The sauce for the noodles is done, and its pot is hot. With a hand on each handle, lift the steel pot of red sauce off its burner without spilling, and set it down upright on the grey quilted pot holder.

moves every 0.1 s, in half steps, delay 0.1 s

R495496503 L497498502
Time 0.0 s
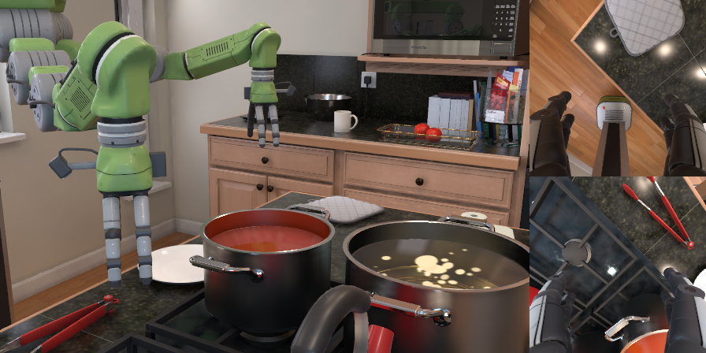C515 R453573435500600500477500597126t518426647i518574647m482574647r482426647e413530498 L496572639500600500523500403126t518574647i518426647m482426647r482574647e421525651

R497492510499500498500t500506500i500494500m500494500r500506500
R497484520495502496500t500512500i500489500m500489500r500511500
R501472539493504493500t500511500i500489500m500489500r500511500
R506456560487506489500t500509499i500490499m500490499r500511499
R512446582485510486500t500506500i500489500m500489500r500511500
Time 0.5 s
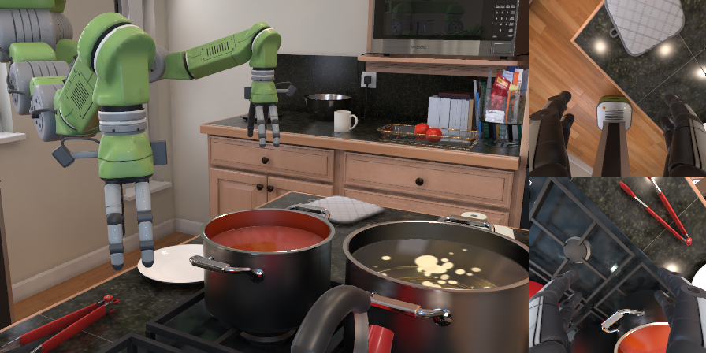C515 R453569439504600496479505598108t518438647i518562647m482562647r482438647e412535501 L497572639500600500523500403126t518574647i518426647m482426647r482574647e421524651

R519442597483512483500t500505500i500489500m500489500r500511500
R526444602482512481500t500506500i500488500m500488500r500512500
R533450606481512479500t500507500i500489500m500489500r500511500
R542460608482510478500t500508500i500489500m500489500r500511500
R551468606482510478500t500508500i500488500m500488500r500512500
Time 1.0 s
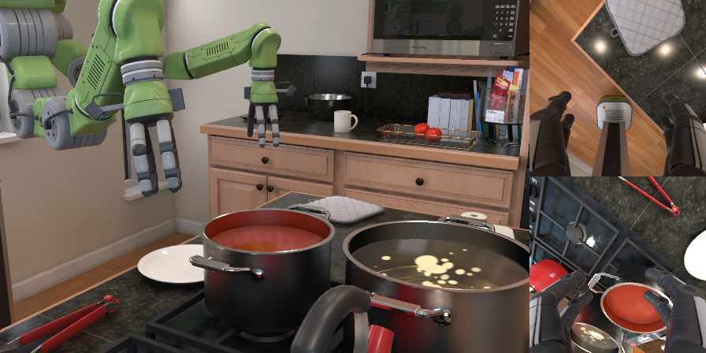C515 R463554467521594475493527596079t518449647i518544647m482544647r482456647e409545525 L496572639500600500523500403126t518574647i518426647m482426647r482574647e421524651

R557476604482512478500t500508500i500488500m500488500r500512500
R563484603484512477500t500509500i500488500m500488500r500512500
R567492602484510477500t500509500i500489500m500489500r500511500
R570498600484508477500t500511500i500495500m500495500r500505500
R573504596485508479500t500512500i500496500m500496500r500504500
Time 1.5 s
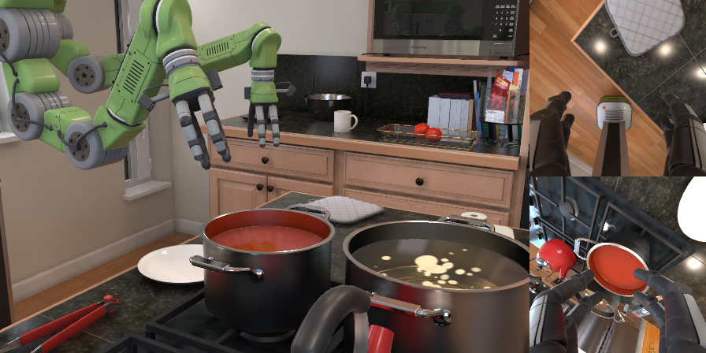C515 R480551493536583457510543590049t518463647i518528647m482528647r482472647e415559542 L497572639500600500523500403126t518574647i518426647m482426647r482574647e421524651

R575510592487508478500t500505500
R578516589487508478500t500505498i500488497m500488497r500512497
R578522587488506479500t500502500i500499500m500499500r500501500
R573522578489506481500t500504499i500496499m500496499r500503499
R561520565490504483500t500509499i500492498m500492498r500508498
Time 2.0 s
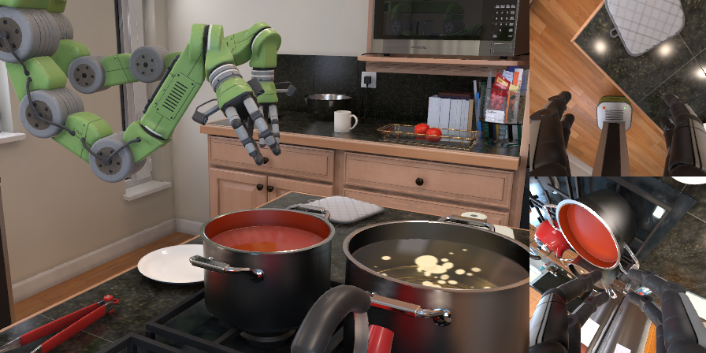C515 R500555513545571446523550584035t518471646i518522646m482522646r482478646e419567555 L497572639500600500523500403126t518574647i518426647m482426647r482574647e421524651

R542516546494502487500t500502501i500503501m500503501r500497501
R525510529497502492500t500500501r500495501
R512504514497500495500t500497501
Re482476505
hold
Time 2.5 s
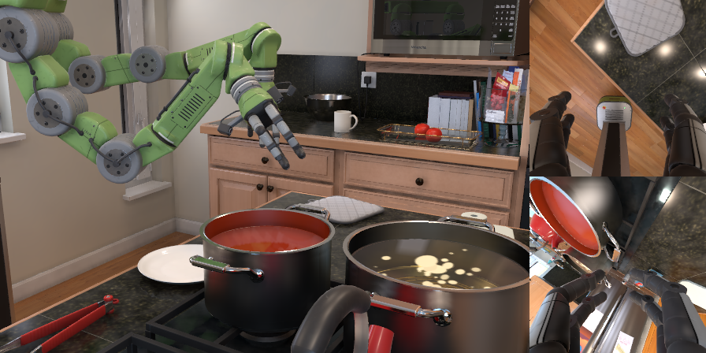C515 R509558522550564441528552580035t518474647i518525647m482525647r482475646e420569563 L497572639500600500523500403126t518574647i518426647m482426647r482574647e421524651

R497498502
hold
R500500500
R504504492
R513514481
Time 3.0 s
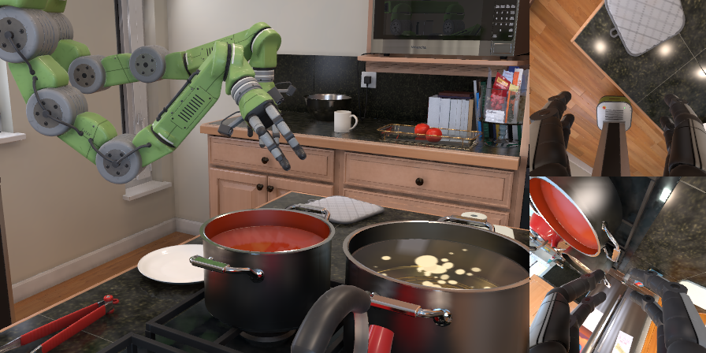C515 R510559521550564441528552580035t518474647i518525647m482525647r482474646e420569562 L497572639500600500523500403126t518574647i518426647m482426647r482574647e421524651

R524526471 L496498501
R531532464
R532536462
R529536465502498499500
R525536465
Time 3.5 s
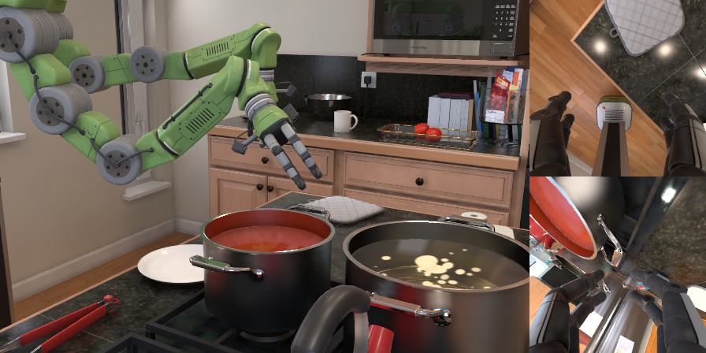C515 R518568512550564442528552581035t518474647i518525647m482525647r482474646e422569558 L497572639500600500523500403126t518574647i518426647m482426647r482574647e421524651

R518534470
R512530475499498498500
R506526481
R501522484
R499514488t500505500i500494500m500494500r500505500
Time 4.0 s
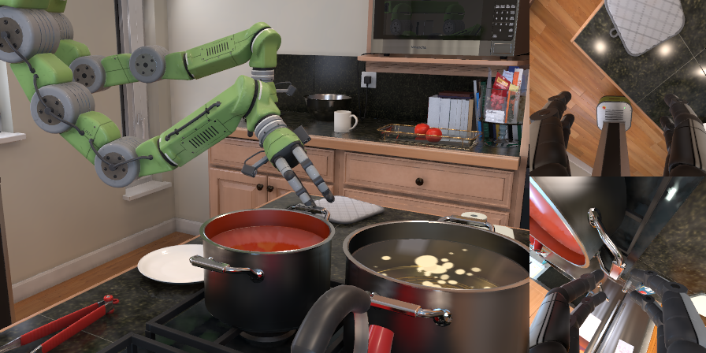C515 R522576505551564442528552581035t518474647i518526647m482525647r482474646e422570555 L496572639500600500523500403126t518574647i518426647m482426647r482574647e421525651

R498508494
R498504497t500505500i500494500m500494500
Rt500505500i500494500m500494500r500505500
Rt500505500i500494500m500494500r500505500
Rt500505500i500494500m500494500
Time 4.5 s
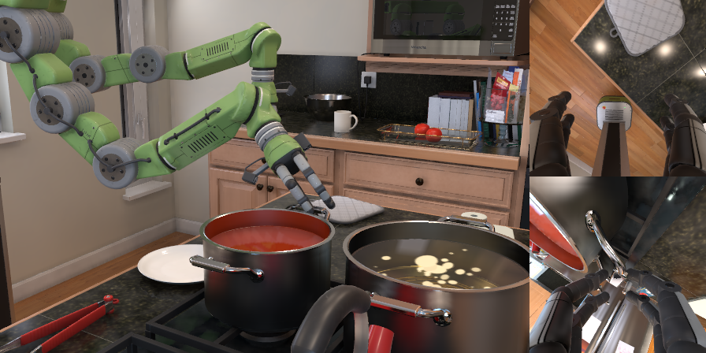C515 R522578504551564442528552581021t518481647i518518647m482518647r482480646e421570555 L497572639500600500523500403126t518574647i518426647m482426647r482574647e421524651

Rt500505500i500494499m500494499r500505500
Rt500505500i500494499m500494499r500505500
Rt500500499i500494500m500494500r500505500
Rt500499500i500495500m500495500r500505500
Ri500501500m500495500r500505500
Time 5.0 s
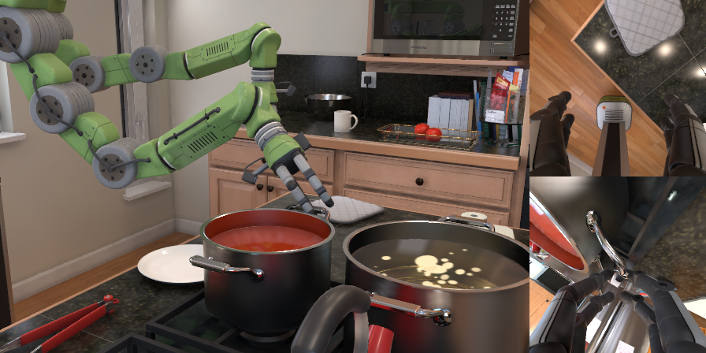C515 R522578503551564442528552581009t518485647i518510647m482509647r482487647e421570555 L496572639500600500523500403126t518574647i518426647m482426647r482574647e421524651

Ri500501500m500495500r500505500
Rr500505500
Ri500501500r500505500
Rt500508497i500490496m500491495r500509496
Rt500513495i500483492m500484491r500515492
hold
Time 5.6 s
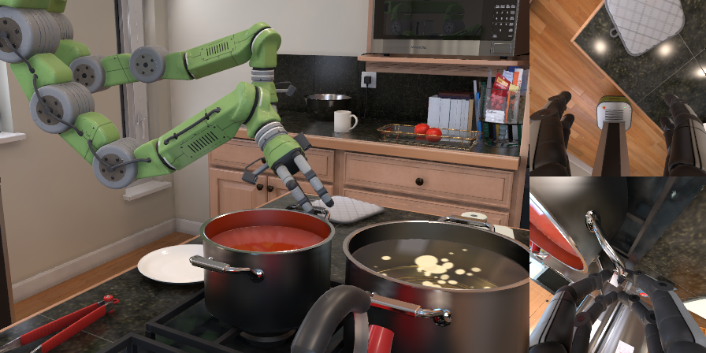C515 R522578504551564442528552581009t518485647i518510646m482505647r482493647e421570555 L496572639500600500523500403126t518574647i518426647m482426647r482574647e421524651

Rm500484492r500515492
hold
Rt500512495i500484492m500482491r500517491
Rt500514493i500481490m500479488r500520489
R495494506500498500500t500517492i500476487m500475485r500525486
R491494511500496500500t500519490i500474484m500472482r500527483
R483490522500492500500t500521489i500472482m500469479r500530480
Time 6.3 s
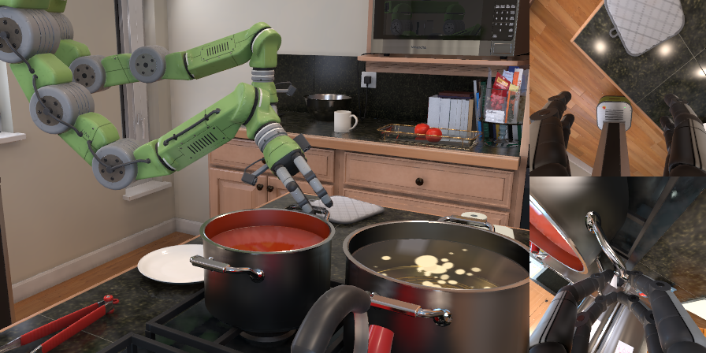C515 R521579503551564443526552581000t519490645i518503645m482504646r482494646e420571555 L497572639500600500523500403126t518574647i518426647m482426647r482574647e421525651

R475486535500484500500i500473482r500531480
R467484543499478498500m500469479 L493498505
R460484548499476498500t499519490
R454484550500474500500
R451484549502472499500
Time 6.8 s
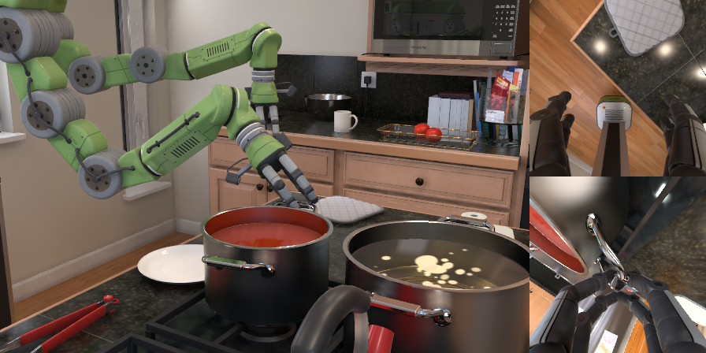C515 R514579513561564453511552585000t519491645i518503644m482504646r482494646e410577557 L497572639500600500523500403126t518574647i518426647m482426647r482574647e421525651

R454486545500474497500
R456488538499476498500
R463488531500480500500
R473490521500488500500
R483490514500494500500
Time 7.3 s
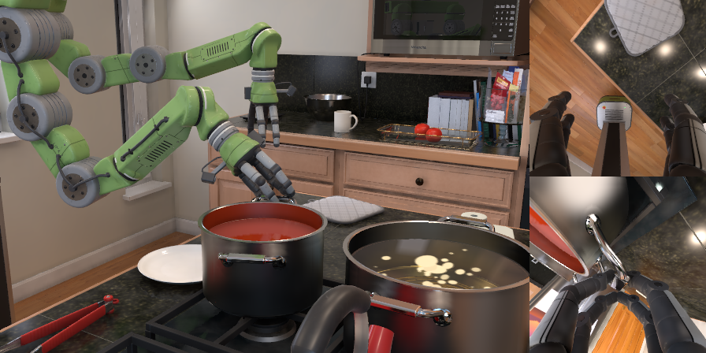C515 R505579520569564465495552585000t519491645i518503644m482504646r482494646e399581559 L497572639500600500523500403126t518574647i518426647m482426647r482574647e421525651

hold
hold
L495498503
hold
Rt500516491i500477485m500472482r500527483 L494498502499498498500t500494500i500506500m500506500r500494500
Rt500503497i500494495m500491493r500510493 L494496502498492497500t500489500i500511500m500511500r500489500
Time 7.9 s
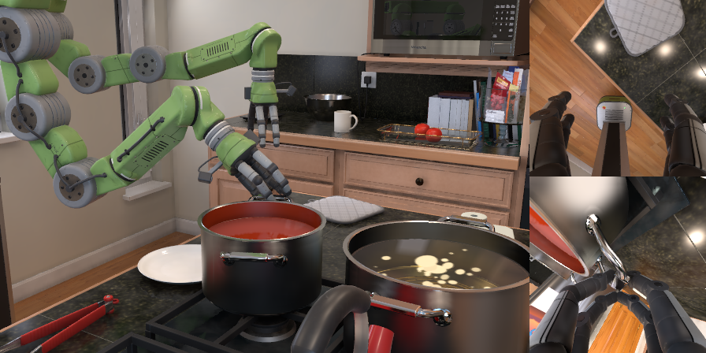C515 R504579521569564467493552585000t518491645i518503644m482504646r482494646e398582559 L497572639500600500523500403126t518574647i518426647m482426647r482574647e421525651

Rt500488501i500515501m500514500r500488500 L493494500497484495500t500489500i500512500m500512500r500488500
Rt500482502i500523502m500522501r500480501 L493492497494474492500t500491500i500511500m500511500r500489500
Rt500482503i500523502 L493488493493464490500t500493500i500511500m500511500r500489500
Rt500491501i500517501 L493484490489458488500t500495500i500511500m500511500r500489500
Rt500498500i500505500 L495482486488454486500t500495500i500511500m500511500r500489500
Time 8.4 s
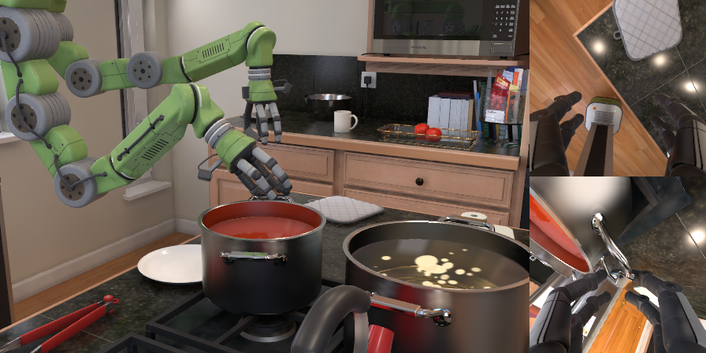C515 R504577521569563466494552585030t519476646i518522646m482521646r482479646e399581559 L496571638506600497541495409101t518559647i518442647m482442647r482558647e418529651

Ri500499500 L495480482486454488500t500494500i500511500m500511500r500489500
L494476477486454490500t500492500i500511500m500511500r500489500
L493474476484454492500t500491500i500511500m500511500r500489500
L493474473481454491500t500491500i500512500m500512500r500488500
L493472473481454491500t500491500i500512500m500512500r500488500
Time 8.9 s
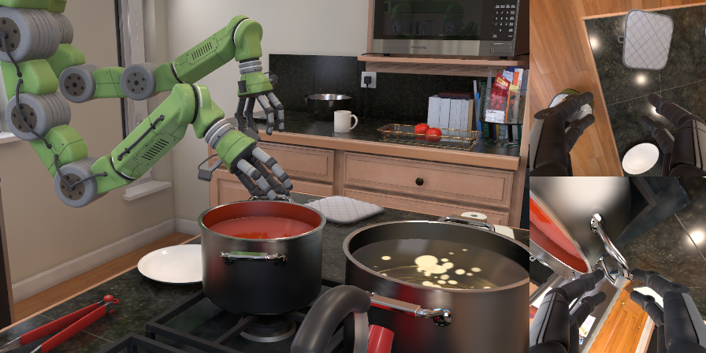C515 R504578521569564466494552585037t519474646i518527647m482526647r482474646e399581559 L496566632519598490573479435074t518549647i518459647m482459647r482541647e414537651

R495494503 L492470471480456492500t500492500i500512500m500512500r500488500
R496490505 L492470469477456492500t500490500i500506500m500506500r500494500
R495482511 L492470464477456492500t500488500i500505500m500505500r500495500
R493472517 L492468461477456495500t500488500
R486460525 L492468461475456496500t500495498i500511497m500511497r500489497
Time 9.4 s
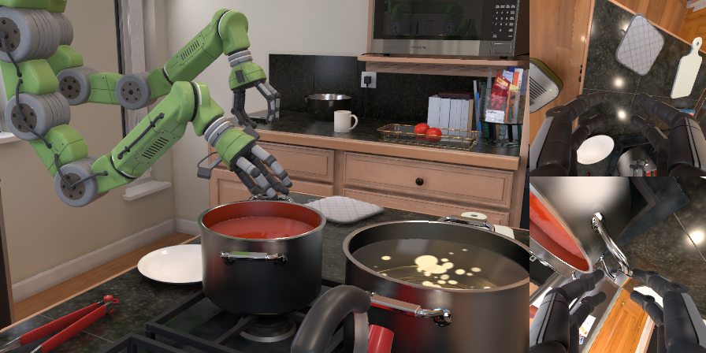C515 R504576522569564466494552585037t519474646i518526647m482526647r482474646e400581559 L495558623533593482590464475045t518534647i518472647m482472647r482528647e411543648

R478448531 L491466460474458494500t500498500i500501500m500501500r500499500
R469444532 L490466455472458495500t500499500
R463444531 L489466454470458496500
R459436519506506498500 L490466451470460496500
R456420497518516495500 L490466448469460498500t500499500
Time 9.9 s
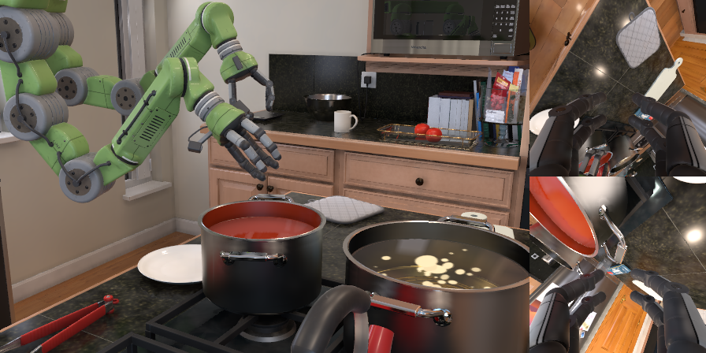C515 R497562530569564466494552585037t519474646i518526647m482526647r482474646e402578560 L494549610546585475588460525036t518527647i518475647m482475647r482525647e409546642

R456410472529524492500 L490466444467460499500i500499500m500499500r500501500
R459414448532528490500 L490468441467462499500
R460420433532528490500 L489468439467464499500
R463428423530528491500 L488466438466464500500
R466430417529528492500 L488466435464464501500
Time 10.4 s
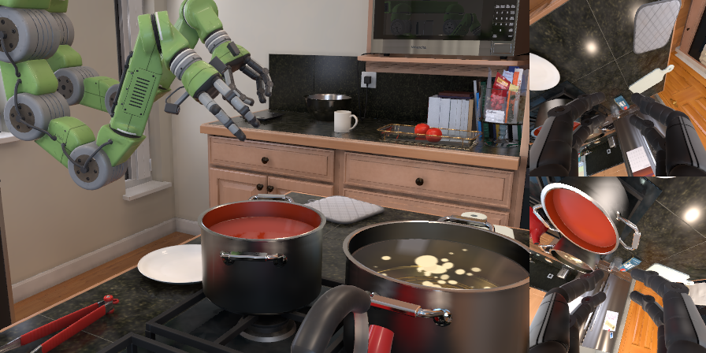C515 R487543521568566467515531594037t519474646i518526647m482526647r482474646e410569553 L492541596555577470574470560036t518526647i518474647m482474647r482526647e408548636

R469436414529528492500 L489468432461466501500
R470440413526528492500 L486470429461466501500
R473444409526526492500 L486470424461468501500
R475448405525526490500 L485470423460468502500
R478452403523526491500 L485470420458470503500
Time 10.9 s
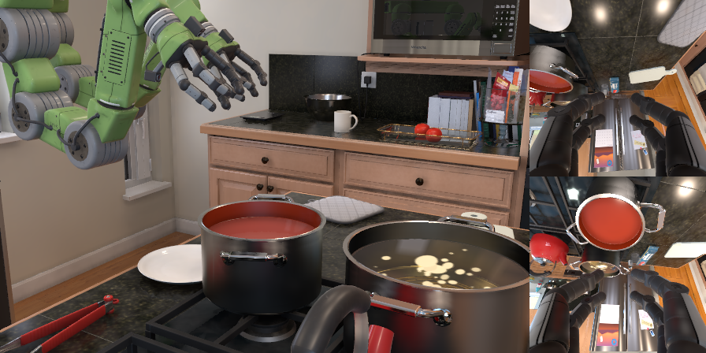C515 R480527497565569468540504592037t519474646i518526647m482526647r482474646e414554535 L490533577565567464551496586036t518526647i518474647m482474647r482526647e405548627

R481454403521526492500 L484472416458472503500
R485458403521524492500 L485472413458472503500
R490464399521524492500 L484474411456474504500
R494468399520522493500 L483474407456474504500
R500476407515518494500 L483478414461478503500
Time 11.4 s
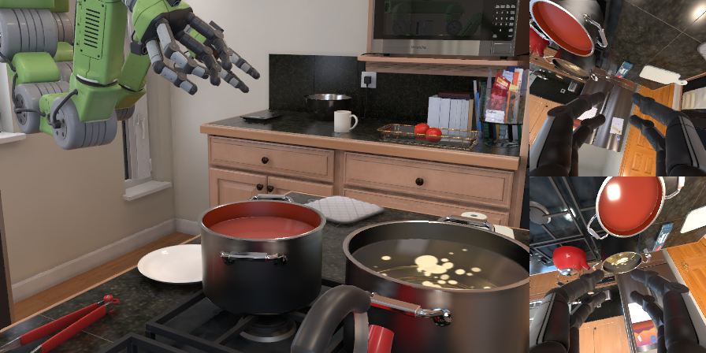C515 R476517470562572469559482579037t519474646i518526647m482526647r482474646e415540515 L487525553573555459527532591036t518526647i518474647m482474647r482526647e400546615

R503484422511514495500 L485482427465482503500
R504490446507512495500 L487488448474488501500
R502492469502508496500 L490492468483492500500
R501496487500504497500 L494494485490496500500
R499498498 L496496498
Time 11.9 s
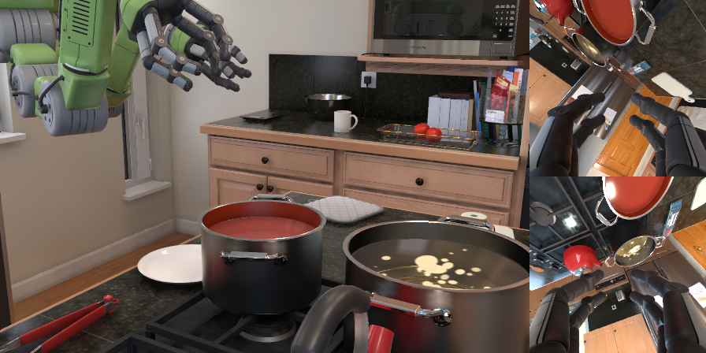C515 R477513451561573470567472568037t519474646i518526647m482526647r482474646e415533504 L484521535578545457513556582036t518526647i518474647m482474647r482526647e396543607

L497496502
hold
hold
hold
hold
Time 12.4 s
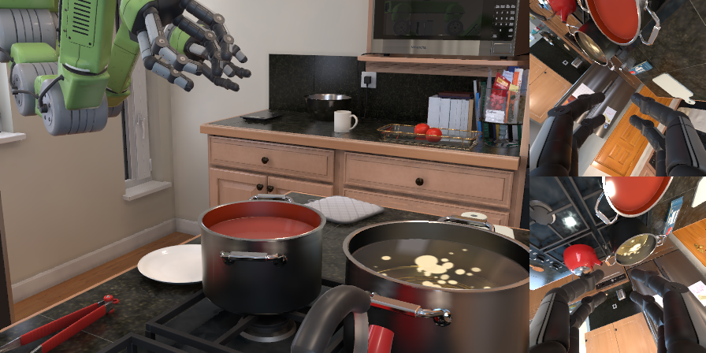C515 R478513451562573469567472568037t519474646i518526647m482526647r482474646e415533503 L484521534578545457512557581036t518526647i518474647m482474647r482526647e396542607

R493496505 L493496505
hold
R493496505
hold
hold
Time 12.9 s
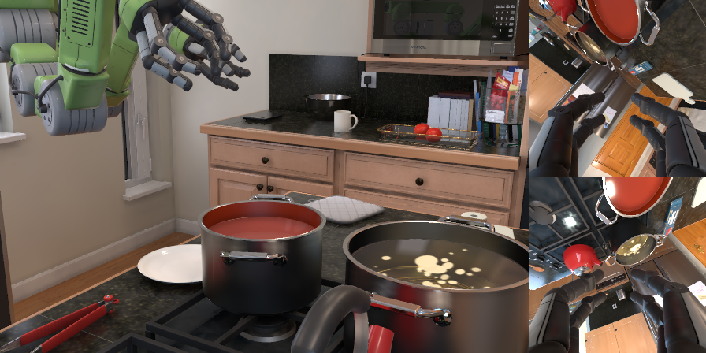C515 R477513451562572469567472568037t519474646i518526647m482526647r482474646e415533503 L484521535578545457512557581036t518526647i518474647m482474647r482526647e396543607

hold
R497502502 L497502502
R497512502e502514499 L497512502e502512499
R496524505e500526497 L497526502e502526499
R498536504e500538497 L497538502e502536499
R497544502e500546500 L497544502e500542500
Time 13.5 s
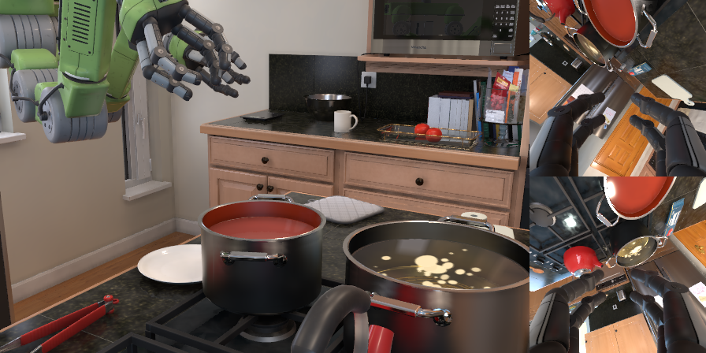C515 R477517451562573469567471568037t519474646i518526647m482526647r482474646e415536504 L484525535578545457512557581036t518526647i518474647m482474647r482526647e396546607

R497548502e498550501 L497550502e500546500
R497546502e497548500 L497548502e500544500
R495542503e499544498 L497542502e502540499
R495540503e499542498 L495540503e500540497
R497540502e500542497 L495540503e500540497
